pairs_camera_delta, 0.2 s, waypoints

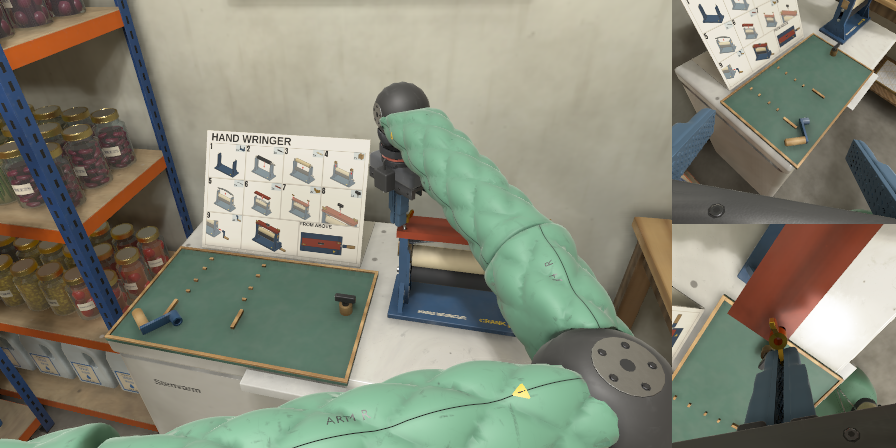R 115 -12 866, 5 81 58, 58 44 -68, 3. L -612 -91 802, 80 30 53, 29 57 -77, 110. Base. Camera 735, -6 -81 -58

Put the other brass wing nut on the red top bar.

R: position x=+0 y=+2 z=+1 grip=-2 | L: position x=+0 y=+0 z=+0 | base forward=+0 left=+0 turn_left=+0.0
